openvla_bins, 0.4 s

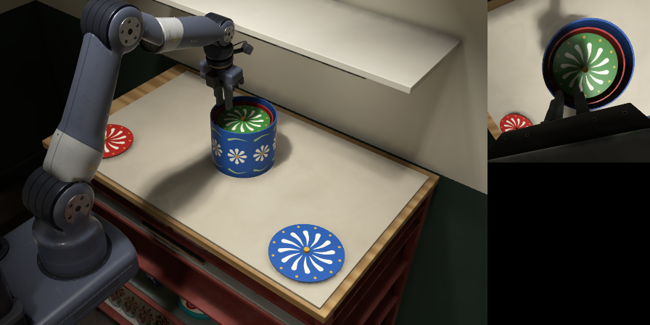R -52 -161 1522, 6 72 69, 78 40 -48, 21. Base. Camera 1038, 0 -77 -64

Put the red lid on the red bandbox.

54 130 146 128 110 113 62 128 128 128
